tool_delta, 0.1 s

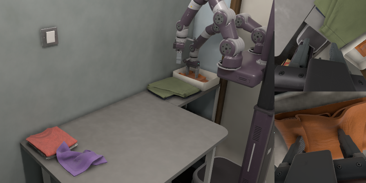R 453 853 2115, 1 100 -2, 68 -2 -73, 79. L 285 608 1755, 0 100 0, 26 0 97, 49. Base. Camera 1667, 1 43 90, 100 -2 0

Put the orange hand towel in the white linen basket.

R500503502499500500504 L500500500500500500500
